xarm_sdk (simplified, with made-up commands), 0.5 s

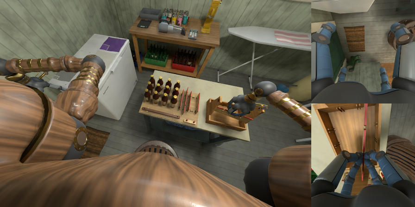R 508 -490 155, -1 -3 -100, -56 83 -2, 3, tips 0 -11 177, 12 2 178, 1 12 178, -11 -1 177. L 334 810 238, -1 0 -100, 61 -80 0, 195, tips 0 110 179, 110 0 179, 0 -110 179, -110 0 179. Base. Camera 99 12 879, 45 9 -89, 19 -98 0
right.set_servo_cartesian([507.9, -490.1, 155.3, -178.8, -1.8, -146.2])
right.set_gripper_position(14)
right.move_thumb(0.0, -10.8, 177.4)
right.move_index(12.2, 2.0, 177.6)
right.move_middle(1.3, 12.1, 177.8)
right.move_ring(-10.9, -0.9, 177.1)
left.set_servo_cartesian([334.0, 810.0, 237.6, -179.9, 0.3, 37.3])
left.set_gripper_position(850)
left.move_thumb(0.0, 109.8, 178.8)
left.move_index(109.8, 0.0, 178.8)
left.move_middle(0.0, -109.7, 178.8)
left.move_ring(-109.8, 0.0, 178.8)
base.move(0.0, 0.0, 0.0)

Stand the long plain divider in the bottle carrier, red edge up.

right.set_servo_cartesian([506.6, -490.0, 136.2, -178.8, -2.3, -137.8])
right.set_gripper_position(0)
right.move_thumb(0.0, 16.3, 157.0)
right.move_index(-23.6, -5.4, 149.0)
right.move_middle(-4.6, -24.9, 148.8)
right.move_ring(21.1, 4.2, 152.5)
left.set_servo_cartesian([333.9, 809.8, 237.8, -180.0, 0.4, 37.3])
base.move(0.0, 0.1, 0.0)
